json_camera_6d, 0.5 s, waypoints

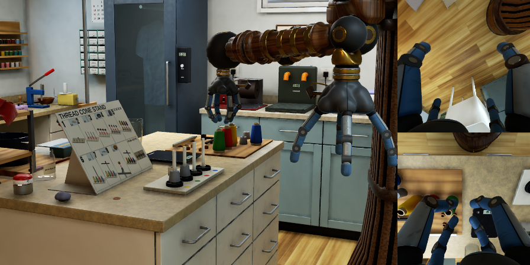R 103 -59 2376, -1 99 17, -93 6 -37, 47, tips 0 -33 179, 33 0 179, 0 33 178, -33 0 178. L 335 59 1294, 0 99 17, 18 -17 97, 195, tips 0 110 179, 110 0 179, 0 -110 179, -110 0 179. Base. Camera 1376, 0 -99 -17
{"right": {"position": [0.103, -0.059, 2.376], "rotation": [0.379, 0.156, -0.912, -0.925, 0.058, -0.375], "gripper": 0.047, "thumb": [0.000, -0.033, 0.179], "index": [0.033, 0.000, 0.179], "middle": [0.000, 0.033, 0.178], "ring": [-0.033, 0.000, 0.178]}, "left": {"position": [0.335, 0.059, 1.294], "rotation": [-0.983, -0.031, 0.180, 0.183, -0.169, 0.969], "gripper": 0.195, "thumb": [0.000, 0.110, 0.179], "index": [0.110, 0.000, 0.179], "middle": [0.000, -0.110, 0.179], "ring": [-0.110, 0.000, 0.179]}, "base": [0.000, 0.000, 0.000]}

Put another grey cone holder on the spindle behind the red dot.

{"right": {"position": [0.162, -0.087, 2.543], "rotation": [0.378, 0.158, -0.912, -0.926, 0.066, -0.372], "gripper": 0.047, "thumb": [0.000, -0.033, 0.178], "index": [0.034, 0.000, 0.179], "middle": [0.000, 0.034, 0.178], "ring": [-0.034, 0.000, 0.178]}, "left": {"position": [0.335, 0.058, 1.295], "rotation": [-0.983, -0.031, 0.180, 0.183, -0.167, 0.969], "gripper": 0.195, "thumb": [0.000, 0.110, 0.179], "index": [0.110, 0.000, 0.179], "middle": [0.000, -0.110, 0.179], "ring": [-0.110, 0.000, 0.179]}, "base": [0.000, 0.000, 0.000]}
